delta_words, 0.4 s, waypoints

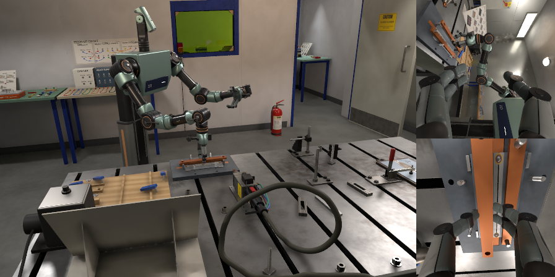R -49 640 1459, -1 100 3, -20 -3 98, 20, tips 0 -19 145, 12 18 147, -12 18 147. L 113 413 1822, -52 4 -85, -8 -100 0, 64, tips 0 41 146, 12 -40 147, -12 -40 147. Base. Camera 707, -1 34 94, 100 4 0

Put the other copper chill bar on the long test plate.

R right 1 down 6 tipaway 0 close 15t500523489i500481492m500480492 L right 0 tipaway 0 close 1t500499500i500500500m500500500 B500500500
